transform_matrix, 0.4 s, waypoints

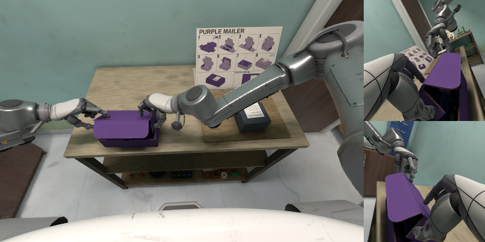R 463 104 983, -1 40 -91, 60 74 32, 34, tips 13 16 134, 16 85 135, 7 47 80, -10 44 71. L 478 298 961, 6 -52 -85, -40 77 -50, 35, tips 13 -16 134, 16 -87 135, 7 -47 80, -11 -44 71. Base. Head -3 56. Camera 126 -1 1472, 55 -3 -83, -5 -100 0
right matrix: -0.803 0.595 -0.011 0.463 0.541 0.737 0.405 0.104 0.250 0.319 -0.914 0.983; gripper: 0.034; thumb: 0.013 0.016 0.134; index: 0.016 0.085 0.135; middle: 0.007 0.047 0.080; ring: -0.010 0.044 0.071
left matrix: -0.916 -0.396 0.061 0.478 -0.368 0.773 -0.517 0.298 0.157 -0.496 -0.854 0.961; gripper: 0.035; thumb: 0.013 -0.016 0.134; index: 0.016 -0.087 0.135; middle: 0.007 -0.047 0.080; ring: -0.011 -0.044 0.071
base: 0.000 0.000 0.000
head: -0.050 0.982

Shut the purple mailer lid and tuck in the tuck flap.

right matrix: -0.680 0.708 -0.188 0.460 0.660 0.704 0.264 0.103 0.319 0.056 -0.946 0.995; gripper: 0.035; thumb: 0.012 0.016 0.134; ring: -0.010 0.044 0.072
left matrix: -0.917 -0.395 0.061 0.478 -0.368 0.774 -0.516 0.297 0.157 -0.496 -0.854 0.961; thumb: 0.012 -0.015 0.134; index: 0.016 -0.086 0.136; middle: 0.007 -0.047 0.081; ring: -0.011 -0.043 0.071
head: -0.052 0.980
